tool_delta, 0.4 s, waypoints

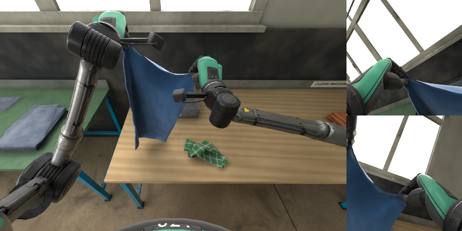R 68 224 437, -24 54 80, 16 -80 58, 0, tips 14 41 124, 22 52 126, 2 50 125, -13 47 122, -28 49 109. L -147 134 452, -11 68 73, 11 73 -67, 0, tips 16 -42 125, 21 -54 127, 4 -51 127, -13 -47 122, -28 -49 109. Base. Head 0 45. Camera 704, 0 71 71, 100 0 0

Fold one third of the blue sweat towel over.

R496529481506496487500t505537479i497476488m502490495r500500500l500500500 L497505498501513512501t504460478i498524489m502513493r500500500l500499500 B500500500
